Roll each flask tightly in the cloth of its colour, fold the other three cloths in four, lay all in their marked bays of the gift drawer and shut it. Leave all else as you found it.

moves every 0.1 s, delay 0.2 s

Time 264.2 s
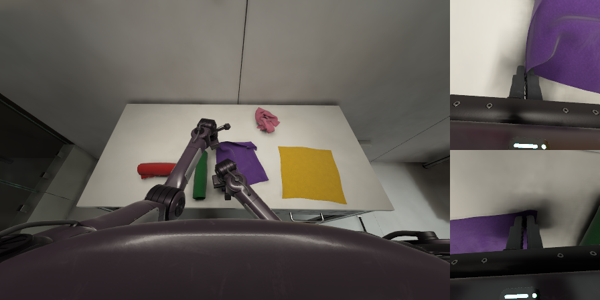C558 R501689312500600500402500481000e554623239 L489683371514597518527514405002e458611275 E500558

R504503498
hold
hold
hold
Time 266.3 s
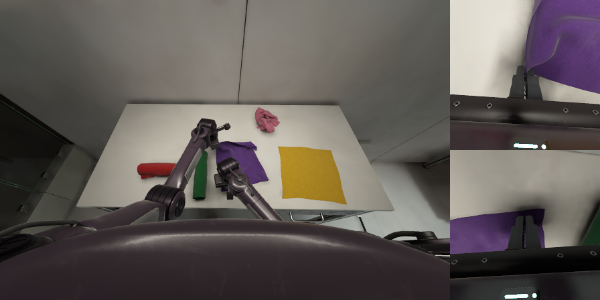C558 R503686312500600500402500482017e555623238 L489683371514597518527514405002e458611275 E500558

hold
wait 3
R499500499
R498502500
R498503500500499500500
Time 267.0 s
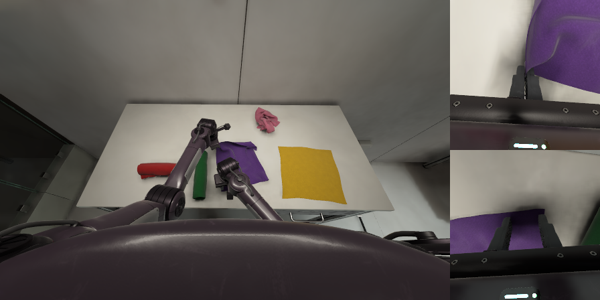C558 R503686312500600500402500482040e555623238 L489684371514597518527514405002e458611275 E500558

R497504500
R498503500
R499502500
R499501500501500500500
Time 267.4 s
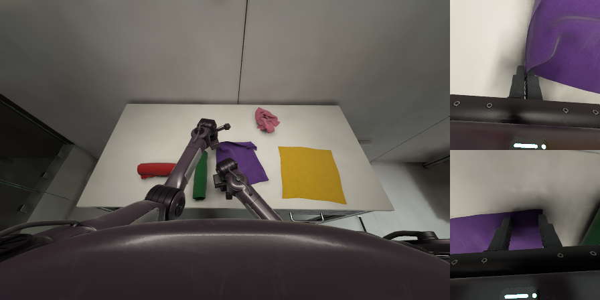C558 R502688312500600499402500481040e554623239 L489684371514597518527514405002e458611275 E500558

hold
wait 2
R500500499
R500502499
R500504499
